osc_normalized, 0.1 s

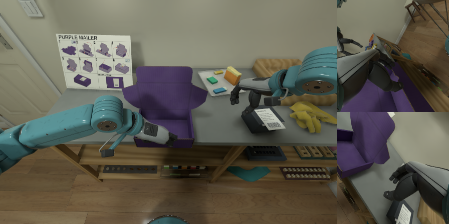R 475 -245 1008, 1 0 -100, 95 31 0, 38, tips 15 21 124, 21 73 126, 4 73 125. L 394 33 912, 31 -3 -95, 11 99 0, 55, tips 15 -12 124, 21 -82 125, 4 -82 125. Base. Head 0 49. Camera 151 0 1347, 66 0 -75, 0 -100 0

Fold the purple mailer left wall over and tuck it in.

[-0.002, -0.066, 0.021, 0.001, -0.001, -0.118, 0.15, 0.000, 0.000, 0.000, 0.000, 0.000, 0.000, 0.000, 0.000, 0.000, -0.007, -0.025, -0.046, 0.001, -0.019, -0.005, -0.27, 0.000, 0.000, 0.000, 0.000, -0.011, 0.000, 0.000, -0.010, 0.000, 0.000, 0.000, 0.000, 0.000, 0.000]
